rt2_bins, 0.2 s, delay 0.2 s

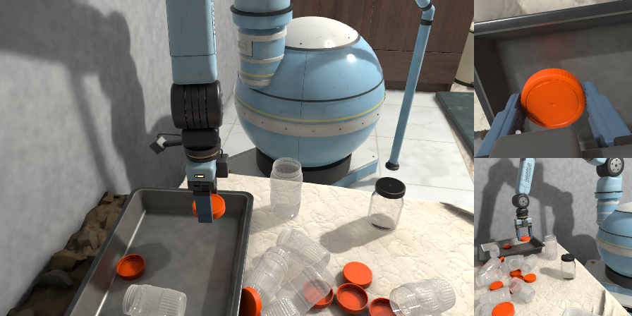R 595 438 103, 0 0 -100, 58 81 0, 65. Camera 833 977 618, -41 -71 -57, -85 52 -4

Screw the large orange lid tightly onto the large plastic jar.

0 116 129 146 128 129 155 104
